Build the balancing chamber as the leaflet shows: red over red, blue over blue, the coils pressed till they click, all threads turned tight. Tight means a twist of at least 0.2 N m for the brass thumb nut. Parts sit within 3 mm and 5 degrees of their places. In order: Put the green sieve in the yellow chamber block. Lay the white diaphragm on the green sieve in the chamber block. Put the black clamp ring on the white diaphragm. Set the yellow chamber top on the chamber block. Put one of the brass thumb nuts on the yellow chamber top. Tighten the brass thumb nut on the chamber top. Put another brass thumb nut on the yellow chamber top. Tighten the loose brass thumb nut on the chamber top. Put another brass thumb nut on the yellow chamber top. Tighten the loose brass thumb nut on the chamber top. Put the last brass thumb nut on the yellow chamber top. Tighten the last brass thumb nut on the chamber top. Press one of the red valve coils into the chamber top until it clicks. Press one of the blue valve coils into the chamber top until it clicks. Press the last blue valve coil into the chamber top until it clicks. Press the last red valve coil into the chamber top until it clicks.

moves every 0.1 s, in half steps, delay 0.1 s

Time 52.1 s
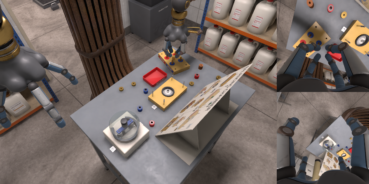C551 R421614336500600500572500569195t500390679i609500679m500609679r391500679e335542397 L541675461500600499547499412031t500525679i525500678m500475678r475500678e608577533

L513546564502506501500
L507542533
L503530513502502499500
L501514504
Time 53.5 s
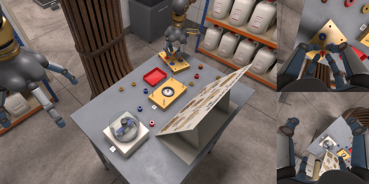C551 R421614336500600500572500569195t500390679i609500679m500609679r391500679e336542396 L543686473500600500544500410032t500526679i526500679m500474679r474500679e610582546

L501534504
L501534504
L501524502
L499514502
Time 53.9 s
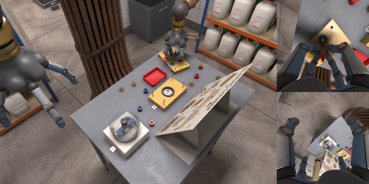C551 R421614336500600500572500569195t500390679i609500679m500609679r391500679e335542396 L543694474500600500544501410032t500526679i526500679m500474679r474500679e609587546

L499506502
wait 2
Lt500497500i497500500m500502500r502500500
Lt500495500i495500500m500505500r504500500
Lt500495500r505500500
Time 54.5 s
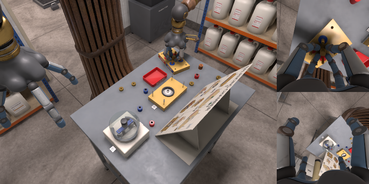C551 R421614336500600500572500569195t500390679i609500679m500609679r391500679e335542396 L543695474500600500544500410032t500525679i525500679m500474679r474500679e609588546

Lt500495500i495500500m500505500r505500500
Lt500495500i495500500m500505500r505500500
Lt500495500i495500500m500505500r505500500
Lt500499500i494500500m500505500r505500500
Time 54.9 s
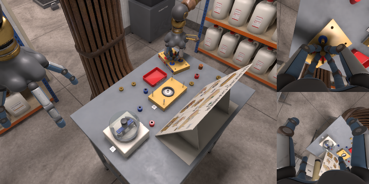C551 R421614336500600500572500569195t500390679i609500679m500609679r391500679e335542396 L543695474500600500544500410019t500519679i519500679m500480679r480500679e609588546

Lt500498499i498500499m500501499r501500499
Lt500489494i486500492m500514492r513500492
Lt500480488i473500482m500526483r526500483
Lt500474483i465500474m501535475r534500475
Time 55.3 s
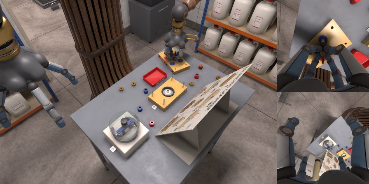C551 R421614336500600500572500569195t500390679i609500679m500609679r391500679e335542396 L544695474500600500544500410017t500518680i518500680m500481679r481500679e609588546

Lt500476484r533500477
hold
L499496504i467501476
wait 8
L499494502
L499490502
L499482502498502499500
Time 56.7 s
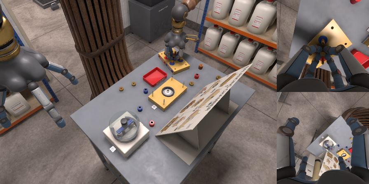C551 R421614336500600500572500569195t500390679i609500679m500609679r391500679e335542397 L543695474500600500544500410013t500516678i516500678m500483678r483500678e609588546

L499462502498508499500
L498442499500516500500
L496420486500528500500
L492408469500538500500
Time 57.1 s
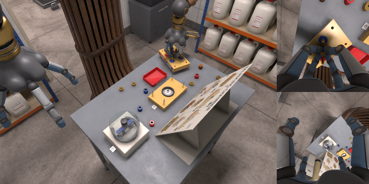C551 R421614336500600500572500569195t500390679i609500679m500609679r391500679e335542397 L543688473500600500538500407013t500516678i516500678m500483678r483500678e610582546

L485412448500544500500
L482426429500546500500
L479446413502546501500
L477466404500544500500
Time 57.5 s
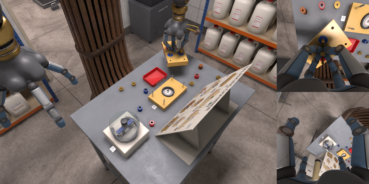C551 R420614336500600500572500569195t500390679i609500679m500609679r391500679e335542397 L541670462500600500506500400013t500516678i516500678m500483678r483500678e608568535

L476480400499544502500
L476490400499544502500
L474496399498544499500
L474498399496546499500
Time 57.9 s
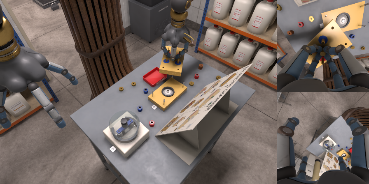C551 R421614335500600500572500569195t500390679i609500679m500609679r391500679e335542397 L535666439499600501472501404013t500516678i516500678m500483678r483500678e602566514

L477504402498544499500
L480510409498540499500
L483518427498534499500
L488522447496528499500
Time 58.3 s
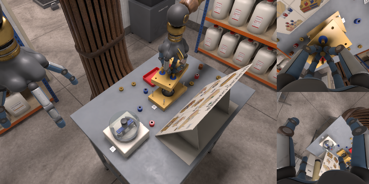C551 R421614336500600500572500569195t500390679i609500679m500609679r391500679e335542397 L531667419500600502445501417013t500516678i516500678m500483678r483500678e593570495

L495520472496520499500
L498516491498512501500
hold
L501498502498500499500
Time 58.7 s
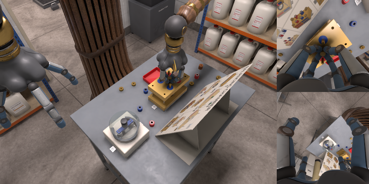C551 R421614335500600500572500569195t500390679i609500679m500609679r391500679e335542397 L528673408500600501429501429013t500516678i516500678m500483678r483500678e588574488

L501494502
hold
hold
Li466500476m500534476r532501478
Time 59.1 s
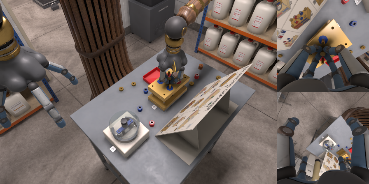C551 R421614336500600500572500569195t500390679i609500679m500609679r391500679e335542397 L528674408500600501429500430013t500516678i516500678m500483678r483500678e588574488

hold
hold
hold
hold
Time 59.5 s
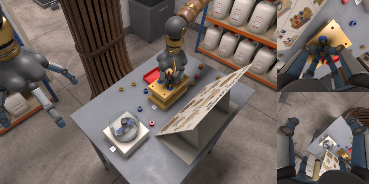C551 R421614336500600500572500569195t500390679i609500679m500609679r391500679e335542397 L528674408500600501429500430013t500516678i516500678m500483678r483500678e588574488

hold
L499496502
L499500502
L499504502499498498500
L499506504
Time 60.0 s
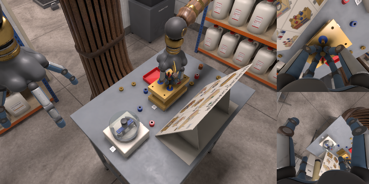C551 R421614336500600500572500569195t500390679i609500679m500609679r391500679e335542397 L528674408500600501429500430013t500516678i516500678m500483678r483500678e588574488

L499504504500500500500
L499504504
L501504502
L501506502
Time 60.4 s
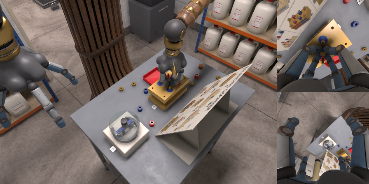C551 R421614336500600500572500569195t500390679i609500679m500609679r391500679e335542397 L528677408500600500429501429013t500516678i516500678m500483678r483500678e588576488

L499506504
L497504503
L499504504
L499504504
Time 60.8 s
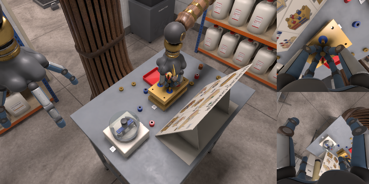C551 R421614336500600500572500569195t500390679i609500679m500609679r391500679e335542397 L528679408501600500429501429013t500516678i516500678m500483678r483500678e588577487

L499506502
L499506502
L501504504
L501504504
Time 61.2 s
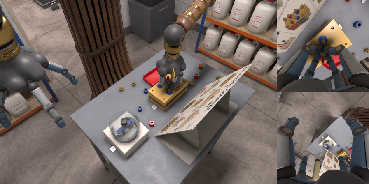C551 R421614336500600500572500569195t500390679i609500679m500609679r391500679e335542397 L528682408500600501429501429013t500516678i516500678m500483678r483500678e587578487

L499506502
L499506502
L499504504
L499504504
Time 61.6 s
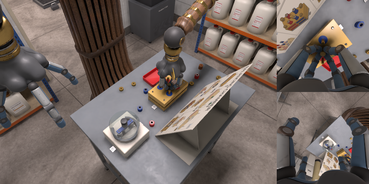C551 R421614336500600500572500569195t500390679i609500679m500609679r391500679e335542397 L528684408501600500429501429013t500516678i516500678m500483678r483500678e587580487

L499504504
L499504502
L499502502
hold
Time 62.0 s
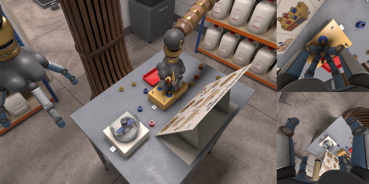C551 R421614336500600500572500569195t500390679i609500679m500609679r391500679e335542397 L528687408500600500429501429013t500516678i516500678m500483678r483500678e587581487

hold
L499500504t500488493i482500489m500518489r517501490
Lt500499500i499500500m500501500r501500500
Lt500501500i501500500m500499500r499500500
Lt500501500i501500500m500499500r499500500
Lt500502499i501500499m500499499r498500499
Lt500502499i502500499m500498499r498500499
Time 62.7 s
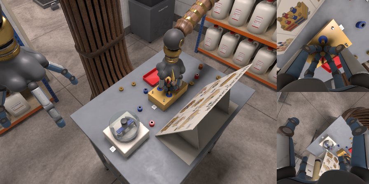C551 R420614336500600500572500569195t500390679i609500679m500609679r391500679e335542397 L528687408501600500429501429017t500518679i518500679m500481679r481500679e587581487

Lt500509500i510500500m500491500r491500500
Lt500509500i511500500m500490500r491500501
Li507500501m500493501r494500501
hold
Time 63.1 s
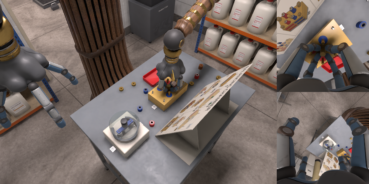C551 R421614336500600500572500569195t500390679i609500679m500609679r391500679e335542397 L528687408500600500429501429031t500525678i525500678m500475678r475500678e587581487

L499494502
L499488502m500501500e501504502
L497474503
L492458506
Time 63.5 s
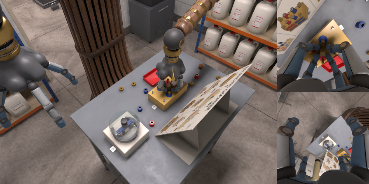C551 R421614336500600500572500569195t500390679i609500679m500609679r391500679e335542397 L528686408500600500429501429037t500528678i528500679m500472679r473500679e587582487

L468450510
L427456517
L399468522
L388482523
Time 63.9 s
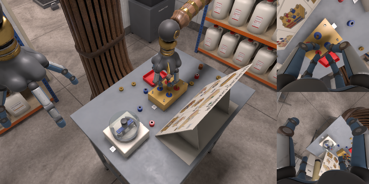C551 R421614336500600500572500569195t500390679i609500679m500609679r391500679e335542397 L523677409500600500429500429036t500528678i528500679m500472679r473500679e586577485

L385490524
L385496524
L387506525499500502500
L389516525
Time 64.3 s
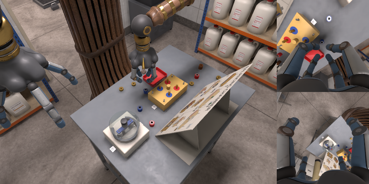C551 R420614336500600500572500569195t500390679i609500679m500609679r391500679e335542397 L494674414501600500429501429036t500528678i528500679m500473679r473500679e575576473

L396532525
L405552521
L427566517
L457568511
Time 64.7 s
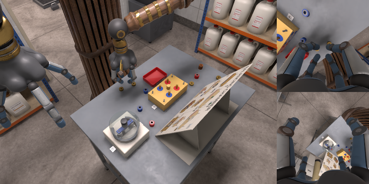C551 R420614336500600500572500569195t500390679i609500679m500609679r391500679e336542396 L471682419501600500429501429036t500528678i528500679m500473679r473500679e561582462

L481556507
L494536507
L499520504
hold
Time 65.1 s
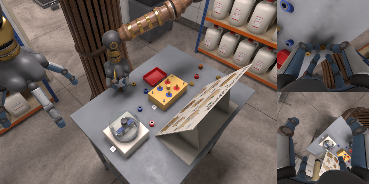C551 R421614336500600500572500569195t500390679i609500679m500609679r391500679e336542396 L465694420500600501429501429036t500528678i528500679m500473679r473500679e555590460

hold
hold
L499498502
hold
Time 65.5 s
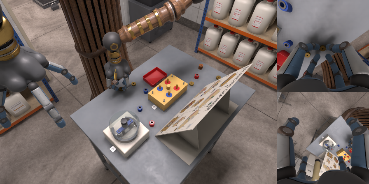C551 R421614336500600500572500569195t500390679i609500679m500609679r391500679e336542396 L465695420500600500429500429036t500528678i528500679m500473679r473500679e555591460

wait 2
L501508504
L501520504
L501526504
L501526504
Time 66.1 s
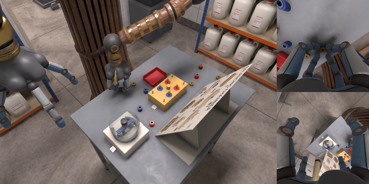C551 R421614336500600500572500569195t500390679i609500679m500609679r391500679e336542396 L465698420500600500429500429036t500528678i528500679m500473679r473500679e555592460

L501518504
L501510504
hold
L499500502
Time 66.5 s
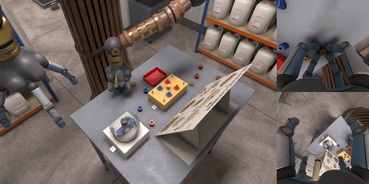C551 R421614336500600500572500569195t500390679i609500679m500609679r391500679e336542396 L465702421500600500429500429036t500528678i528500679m500473679r473500679e554595460

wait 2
Lt500498500i496500499m500503500r502500500
Lt500496500i494500499m500505500r504500500
Li495500500r504500500
Lt500496500i496500500m500505500r505500500
Lt500496500i496500500m500505500r505500500
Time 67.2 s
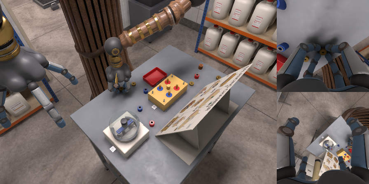C551 R421614336500600500572500569195t500390679i609500679m500609679r391500679e336542396 L465702420500600500429500429029t500525678i523500679m500476679r475500679e554595460

Lt500496501i495500500m500505500r505500500
Lt500496501i498500500m500501500r501500500
Lt500498498i496500497m500505497r504500497
Lt500496497i492500495m500510495r509500495
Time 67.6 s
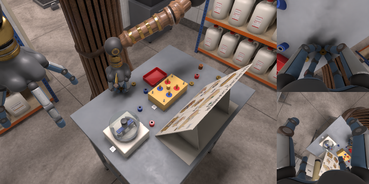C551 R421614336500600500572500569195t500390679i609500679m500609679r391500679e336542396 L465702420500600500429500429023t500522679i521500680m500479680r478500680e554595460

Lt500493495i488500493m500514492r513500493
Lt500493496m500512494r512500494
hold
hold
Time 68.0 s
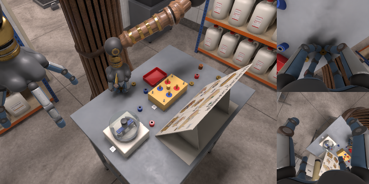C551 R421614336500600500572500569195t500390679i609500679m500609679r391500679e336542396 L465702420500600500429500429021t500521678i520500678m500481678r479500678e554595460

Li490500495
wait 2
L499496502
L499490502
L501480504500496500500
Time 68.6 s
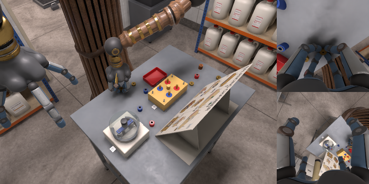C551 R421614336500600500572500569195t500390679i609500679m500609679r391500679e336542396 L465702420500600500429500429021t500521678i520500678m500481679r479500678e554595460

L501466502500476500500
L504450501500452500500e514498508
L511434499500428500500e524510517
L518428495500410500500e527532524
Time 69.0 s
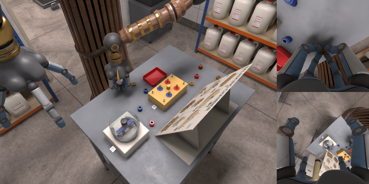C551 R421614336500600500572500569195t500390679i609500679m500609679r391500679e336542396 L465697420500600500439500421021t500521678i520500678m500481679r479500678e556593461

L532428488500400500500e529536529
L549434482500394500500
L563450476500392500500
L573468470502392499500
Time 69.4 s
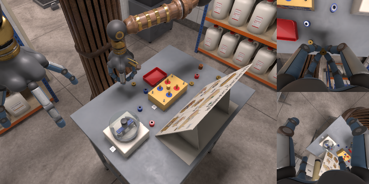C551 R421614336500600500572500569195t500390679i609500679m500609679r391500679e336542396 L472679417499600499516499401021t500521678i520500678m500481678r479500678e564598467

L578482466502392499500
L579492464500392500500
L580500466500394500500
L579502468501396498500e518528526
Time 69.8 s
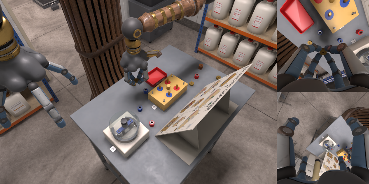C551 R421614336500600500572500569195t500390679i609500679m500609679r391500679e336542397 L489675409499600500584501446021t500521678i520500678m500481678r479500678e572600474

L568504473499408498500e508542523
L553506480499426498500e501538517
L535508487500448500500e499522510
L521510493500466500500
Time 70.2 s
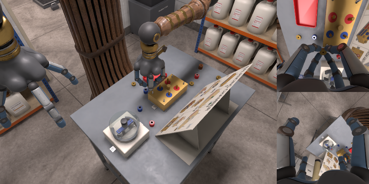C551 R421614336500600500572500569195t500390679i609500679m500609679r391500679e335542397 L505676403500600500599500514021t500521678i520500678m500481678r479500678e575607480

L509508498499484498500
L502502501499496498500
hold
hold
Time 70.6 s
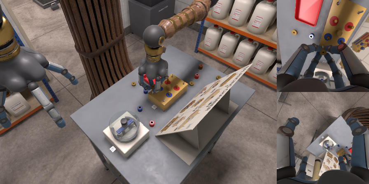C551 R421614336500600500572500569195t500390679i609500679m500609679r391500679e335542397 L508678401500600500596500529021t500521678i520500678m500481678r479500678e575609481

hold
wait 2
L499496504
hold
hold
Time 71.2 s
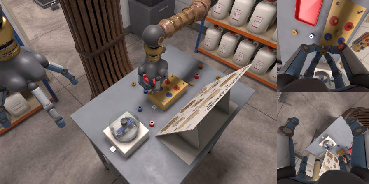C551 R421614336500600500572500569195t500390679i609500679m500609679r391500679e335542397 L508677401500600500596500529021t500521678i520500678m500481678r479500678e575609481

Lt500492496m499510495r511501495
hold
hold
L499500502
L499504502
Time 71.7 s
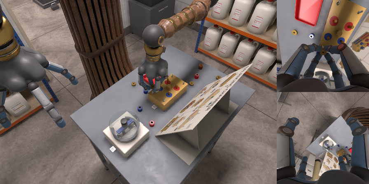C551 R421614336500600500572500569195t500390679i609500679m500609679r391500679e335542397 L508677401500600500596500529021t500521678i520500678m499481679r479501679e575608481

L499508504499500502500
L499510504
L501510502
L501508502
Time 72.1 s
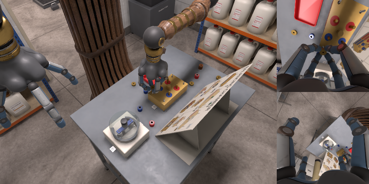C551 R421614336500600500572500569195t500390679i609500679m500609679r391500679e335542397 L507679401500600500596500529021t500521678i520500678m499481679r479501679e575610481

L499508504
L499508504
L499510502i491501496m500510495r511500494
L499510502
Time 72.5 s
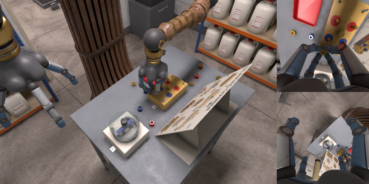C551 R421614336500600500572500569195t500390679i609500679m500609679r391500679e335542397 L508681401500600500596500529021t500521678i520500678m499481679r479501679e575611482

L499508504
L499508504
L501508504
L501508504
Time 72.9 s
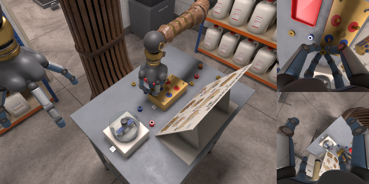C551 R421614336500600500572500569195t500390679i609500679m500609679r391500679e335542397 L508684401500600500596500529021t500521678i520500678m500481679r480500678e574612482

L499508502498514499500
L499504502498552499500
L501498504500584500500
L501498504500596500500
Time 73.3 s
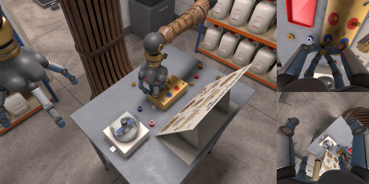C551 R421614336500600500572500569195t500390679i609500679m500609679r391500679e335542397 L507686401500600499599500511021t500521678i520500678m500480679r480500678e575611482

L501498502500596500500
L501498502500574500500
L501498502498534499500
hold
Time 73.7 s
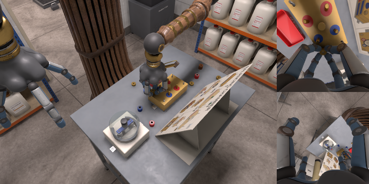C551 R421614336500600500572500569195t500390679i609500679m500609679r391500679e335542397 L508686401499600500585501447021t500521678i520500678m499480679r479501678e576605480

L501498502500500500500
hold
hold
Lt500496498i495501498m501505498r506500498
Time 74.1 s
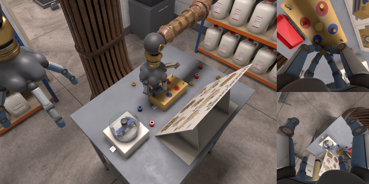C551 R420614336500600500572500569195t500390679i609500679m500609679r391500679e335542397 L508686401499600500583500444021t500521678i520500678m499480679r479500678e576605480

Lt500501500i499500500m500501500r501500500
L499494502i501500500m500499500r499500500
L499488502t500501500i501500500
L499480502m500500499r500500499
L499476502
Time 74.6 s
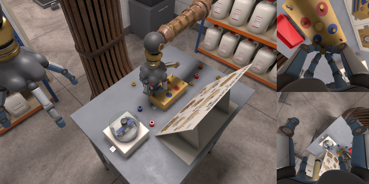C551 R421614336500600500572500569195t500390679i609500679m500609679r391500679e336542397 L508684401499600500583500444024t500522678i522499679m499478679r478500679e576604480

L499484504i501500500m500498500r499500500
L499492504i502501500
Lt500501500m501498500
Lr499500500
